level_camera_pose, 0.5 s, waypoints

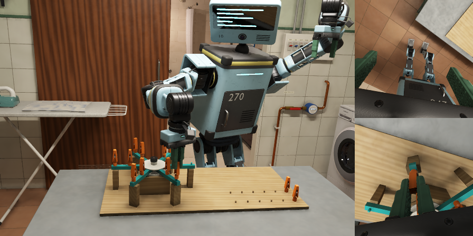R 16 423 932, 0 100 0, -80 0 -59, 11. L 639 72 1355, 0 100 0, -88 0 -48, 110. Base. Camera 1445, 1 27 96, 100 -4 0
R504606483500600500420500441011 L660518589500600500412500452110 B500500500

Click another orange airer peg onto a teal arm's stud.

R504609483500600500420500440000
